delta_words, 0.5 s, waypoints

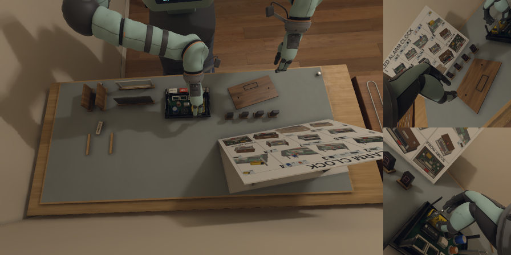R -7 620 247, -1 100 -6, 0 -6 -100, 31, tips 12 18 104, 18 61 106, 3 61 105. L 262 546 360, -1 100 0, 4 0 100, 9, tips 13 -24 104, 13 -54 105, 5 -36 62. Base. Camera 682, -5 96 26, 100 5 0

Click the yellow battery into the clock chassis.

R left 1 down 8 near 18 tipnear 3 open 1t501499501i500500500m500499500 L right 0 tipaway 0 open 1t500500500i500500500m500500500 B500500500
